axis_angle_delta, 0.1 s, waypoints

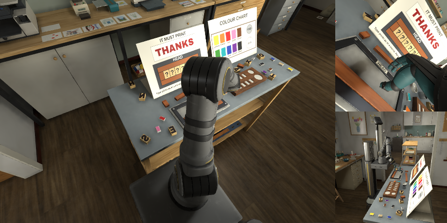R 370 -301 77, 2 -4 -100, 100 4 2, 42, tips 13 12 105, 18 66 106, 3 67 105. Base. Camera 2 121 666, 52 -30 -80, -50 -86 0

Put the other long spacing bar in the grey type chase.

position: 7.3 -1.7 0.0; rotation: 0.29 0.20 0.93 3.8; gripper: 4.2; thumb: 0.0 0.0 0.0; index: 0.0 0.0 0.0; middle: 0.0 0.0 0.0
base: 0.0 0.0 0.0
